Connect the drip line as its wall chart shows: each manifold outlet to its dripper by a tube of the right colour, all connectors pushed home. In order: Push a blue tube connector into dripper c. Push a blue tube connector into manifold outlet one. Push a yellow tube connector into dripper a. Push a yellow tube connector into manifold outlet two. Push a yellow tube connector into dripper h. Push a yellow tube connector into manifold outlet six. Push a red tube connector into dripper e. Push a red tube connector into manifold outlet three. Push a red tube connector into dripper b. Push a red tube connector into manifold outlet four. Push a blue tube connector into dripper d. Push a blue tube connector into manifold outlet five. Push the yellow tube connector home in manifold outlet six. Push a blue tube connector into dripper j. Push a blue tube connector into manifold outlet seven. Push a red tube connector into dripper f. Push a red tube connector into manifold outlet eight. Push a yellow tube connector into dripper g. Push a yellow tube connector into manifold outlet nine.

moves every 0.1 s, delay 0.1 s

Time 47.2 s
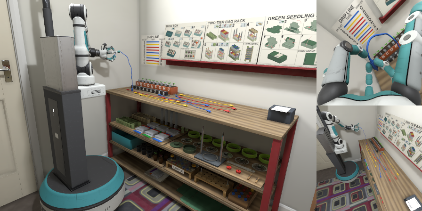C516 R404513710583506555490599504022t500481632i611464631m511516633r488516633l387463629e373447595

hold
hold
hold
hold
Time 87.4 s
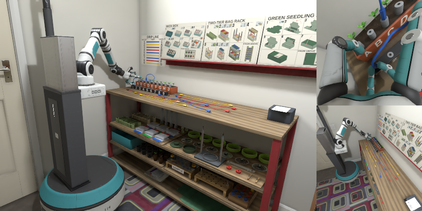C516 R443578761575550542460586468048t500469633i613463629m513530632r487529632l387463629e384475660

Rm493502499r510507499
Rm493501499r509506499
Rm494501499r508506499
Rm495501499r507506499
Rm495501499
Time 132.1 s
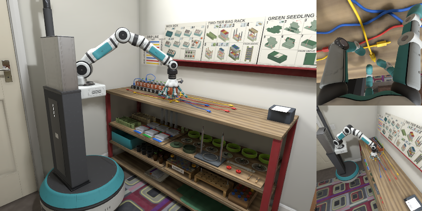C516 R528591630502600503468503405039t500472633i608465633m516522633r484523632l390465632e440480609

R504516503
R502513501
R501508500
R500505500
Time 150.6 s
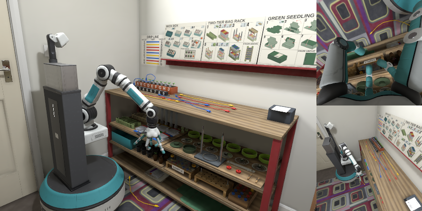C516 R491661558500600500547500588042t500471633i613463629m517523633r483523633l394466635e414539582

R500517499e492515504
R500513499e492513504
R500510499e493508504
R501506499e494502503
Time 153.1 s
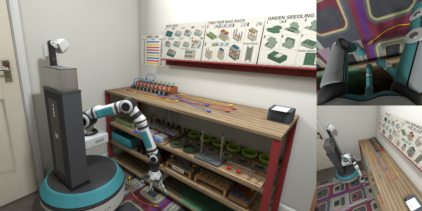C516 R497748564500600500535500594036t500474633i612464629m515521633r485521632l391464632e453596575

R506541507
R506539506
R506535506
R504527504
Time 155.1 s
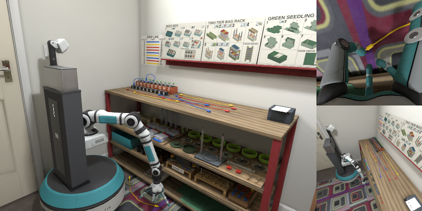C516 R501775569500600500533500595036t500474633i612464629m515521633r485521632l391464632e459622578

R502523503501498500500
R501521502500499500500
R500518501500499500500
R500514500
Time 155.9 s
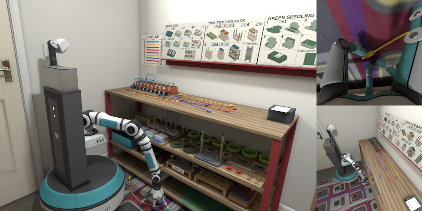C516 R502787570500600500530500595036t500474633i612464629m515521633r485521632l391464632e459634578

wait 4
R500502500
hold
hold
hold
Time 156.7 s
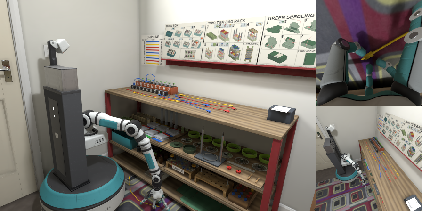C516 R502788570500600500530500595036t500474633i612464629m515521633r485521632l391464632e459635578

hold
R500502499
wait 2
Rt500502500m499498500r501499500l497499497
Rt500505500m497496500r503496500
Rt500505500m497496500
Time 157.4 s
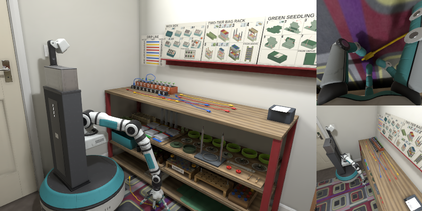C516 R501788570500600500530500595032t500476633i612464629m514520633r486520632l391464632e459635578

Rt500505500m497496500r503496500
Rt500504500m497496500r503496500
Rt500504500m497496500r503496500
Rt500505500m497496500r503496500
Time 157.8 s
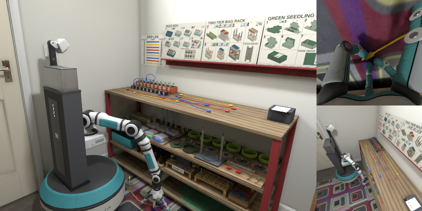C516 R501788570500600500530500595020t500482633i612464629m511515633r489515633l391464632e459635578

Rt500505500m497496500r503496500
Rt500505500m497496500r503496500
Rt500505500m497495500r503496500
Rt500505500m497495500r503496500
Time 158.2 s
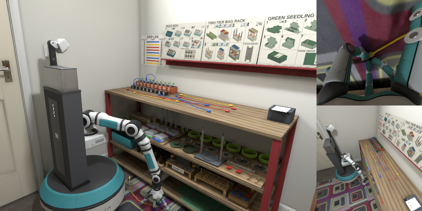C516 R501788570500600500530500595009t500489633i612464629m508510633r493510633l390464632e459635578

Rt500505500m496495499r503496500
R501502500t500505500m495495501r503496500
Rt500504500m495495501r505495501
Rt500502499m497498497r503498498
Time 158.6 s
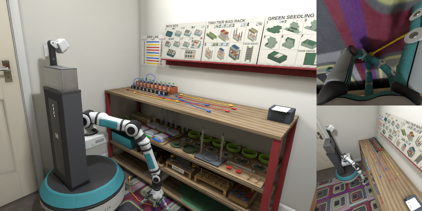C516 R502788570500600500530500595000t500494634i612464629m506505636r493506635l390464632e459635578

Rt500504497i497501503m496497496r504497496l499500499
Ri496501504l501500501
R500501500i495501504m495496498l502500501
Ri494502505m496497498l501500501
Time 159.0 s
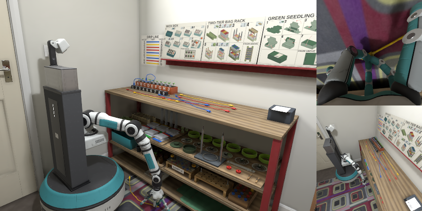C516 R502788570500600500530500595000t500494633i610464632m506505635r494506634l392465634e459635578

Ri495502504
Ri495502504m496497497l503501502
Rr503498497l501501501
Rl501501501
Rl502501501
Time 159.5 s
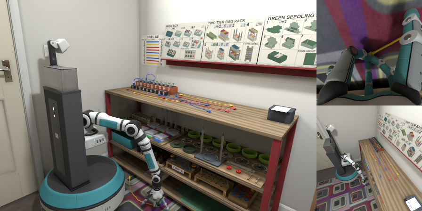C516 R502788570500600500530500595000t500494633i602467638m506505635r493506634l394466635e459635578

R500500500t500503498l501500501
R500499500m497497497l501500501
R500497500l502500501
R500495499l499500499
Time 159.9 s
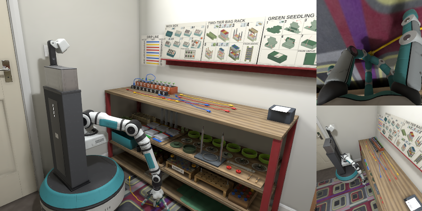C516 R502787570500600500530500595000t500494633i602467638m506505635r493506634l396466637e459634578

R500492499t500502497l499500499
R499489499m497498497l501500501
R499484498
R498480497l501500501
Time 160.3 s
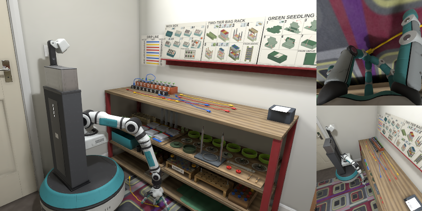C516 R501781570500600500530500595000t500494633i602467638m506505635r493506634l396466637e459628578

R497476496l498500498
R496474495r502498498
R497475495l498499498
R497478496
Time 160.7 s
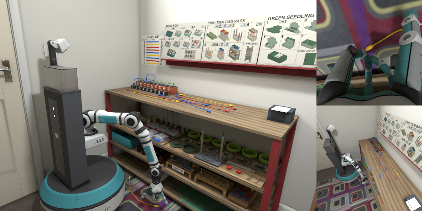C516 R500770568500600500530500595000t500494633i602467638m506505635r493505634l398467638e458616576

R498484497
R499490498
R499496499
Rl496499497
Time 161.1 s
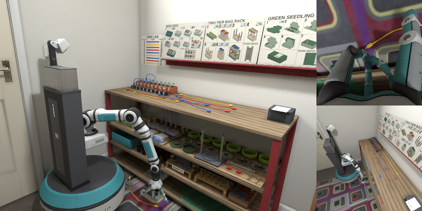C516 R499764567500600500530500595000t500494633i602467638m506505635r493505634l398466638e457611576

hold
hold
R501503500t500500499m498500498r501500498l497499497
R501505500t500491500i505498496m504507499r496506499l496499497
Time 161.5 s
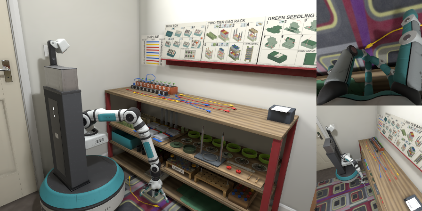C516 R499765567500600500530500595000t500493632i602467638m506505634r493506633l395466636e457611576

R501507501t500484501i509497493m510516502r490515502l493498494
R502509501t500481500i510497492m510516499r491514501l492498493
R502511502r494510500
R502512502l497499497
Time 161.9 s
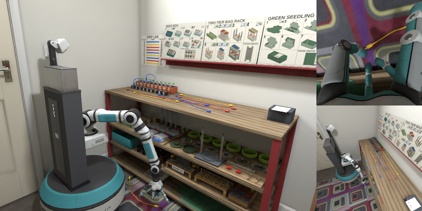C516 R499767568500600500530500595032t500476633i611464631m514519634r485518634l390464632e458613576

R502512502l497499497
R502511502
R502511502
R502512502t500501501m499499500r501501500
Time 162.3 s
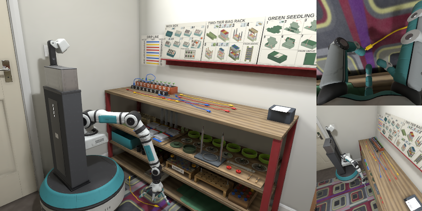C516 R500772569500600500530500595039t500472632i613464629m517522633r483521633l389464631e459619577

R503512502
R502512502t500501500
R502511502
R502512502500501500500
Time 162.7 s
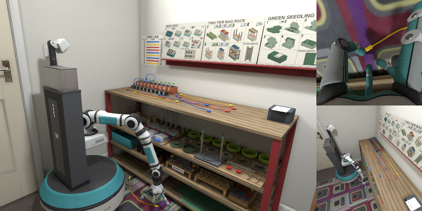C516 R501777569500600500530500595037t500473633i613464629m516521633r484522633l389464631e459623578

R501512501
R501512500
R500512500
R500512500
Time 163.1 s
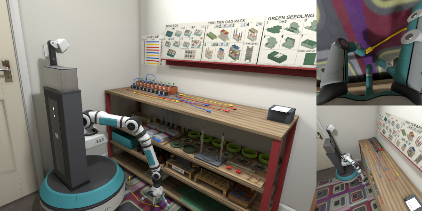C516 R502782570500600500531500595037t500473632i613464629m516521633r484522633l389464631e459629578

R500512500
R501510500
R500508500
R500506499
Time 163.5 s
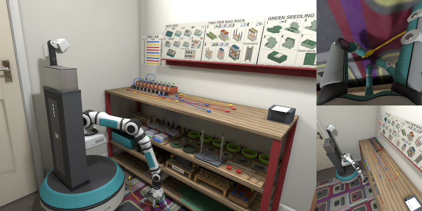C516 R502786570499600500531500595037t500473632i613464629m516521633r484522633l389464631e459633578

hold
R500502500
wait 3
R500503500
R500504500
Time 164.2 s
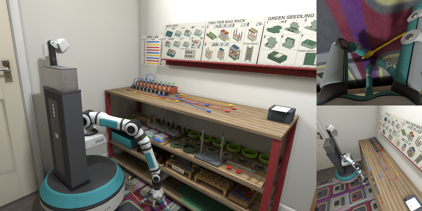C516 R502786570500600500531500595037t500473632i613464629m516521633r484522633l389464631e459634578

R500505500
R500505499
R500504499
R501504500
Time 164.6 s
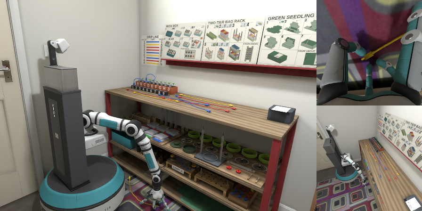C516 R501788570500600500531500595037t500473632i613464629m516521633r484522633l389464631e459635578

R501504500
R500505500
R500505500
R500505500
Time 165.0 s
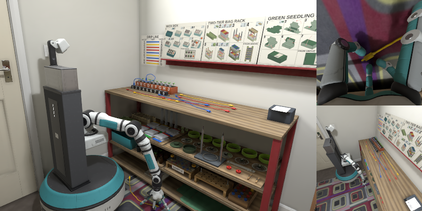C516 R502789570500600500531500595037t500473632i613464629m516521633r484522633l389464631e458637578

R500504500
R500504500
R501505499500499499500
R501505499
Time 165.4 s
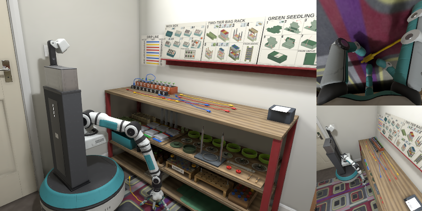C516 R501790570500600500531500595037t500473632i613464629m516521633r484522633l389464631e458638578

R500504500500500500500
R500504500
R500505500
R500505500
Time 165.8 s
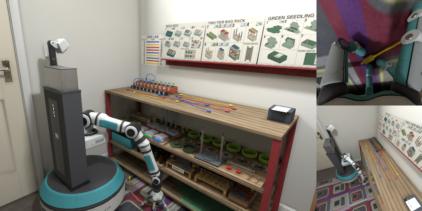C516 R502792570500600500530500595037t500474632i613464629m516521633r485522633l389464631e458639578

R500501500m500501500
hold
hold
hold
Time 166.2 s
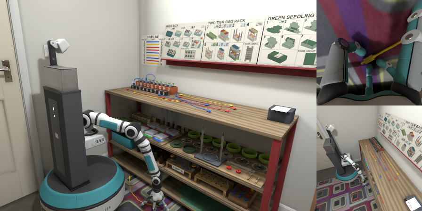C516 R502792570500600500530500595037t500474632i613464629m516522632r485522633l389464631e458639579

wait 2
Rt500501500m499499500r501498500l498499498
R500502500t500505500m497496500r503496500
Rr503496500
Rt500504500m497496500r503496500
Rt500504500m497496500r503496500
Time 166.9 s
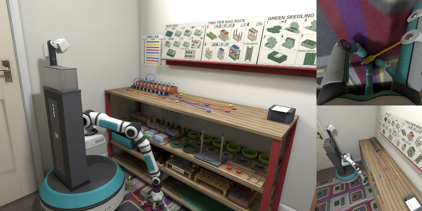C516 R502792570500600500530500595028t500478632i613464629m513518632r487518633l387463629e458639579

Rt500504500m497496500r503496500
Rt500504500m497496500r503496500
Rt500504500m497496500r503496500
R500502499t500504500m497496500r503496500
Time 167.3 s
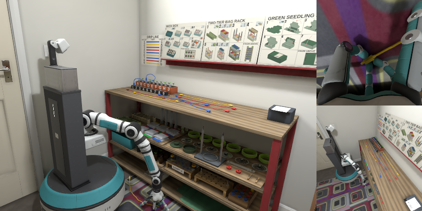C516 R502792570500600500530500595017t500483632i613464629m510513632r491513633l387463629e458639579

Rt500500501m497496500r503496500
Rt500501499m500499499r501499499
Rt500504497i498500502m499497497r501497497l503501502
Rt500507494i494502505m498496495r502496495l506502505
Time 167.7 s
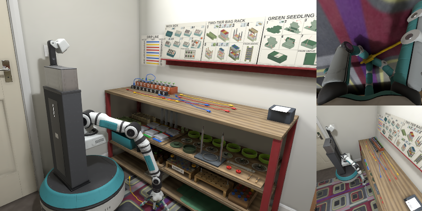C516 R502792570500600500530500595014t500484633i612464630m508512632r492511632l388464630e458639578

Ri493502506l508503507
Rt500507496i494502505m497496497r502496497l506502505
Ri494502505l506502505
Ri494502505m498496498
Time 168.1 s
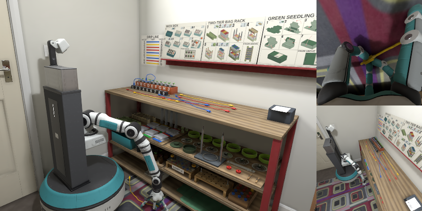C516 R502792570500600499530500595012t500485632i608465634m508512631r492511631l394466635e458639578

Rt500506496i494502505l506502505
hold
Ri492502506m498495497r502495497
hold
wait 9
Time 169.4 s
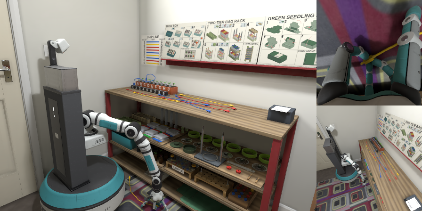C516 R502792570500600499530501595012t500485632i606466635m508512632r492511632l394466635e458639579

R500502501
R500500501
R500498500
R500495500
R500490499
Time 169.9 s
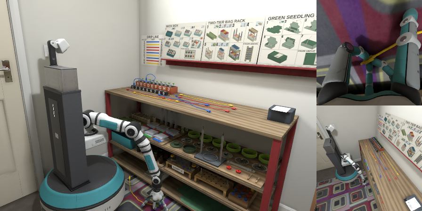C516 R501790570500600500530500595012t500485632i601467639m508512632r492511632l398467639e458637578

R500485499
R498480498
R497475497t500506495m499495497r501495498l501500501
R497472496
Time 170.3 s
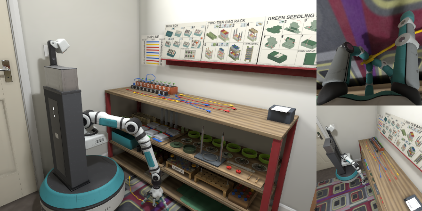C516 R501781569500600500530500595012t500485632i600467640m508512632r492511632l400468640e459627578

R497471496
R497472496
R497475496
R498481497
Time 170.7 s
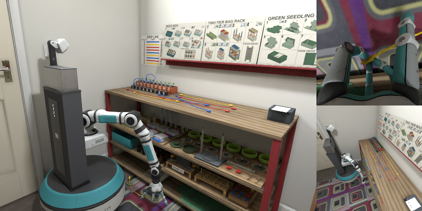C516 R499768568501600500530500595012t500485632i600467640m508512632r492511632l402468641e458615576

R499488498
R499495499
hold
hold
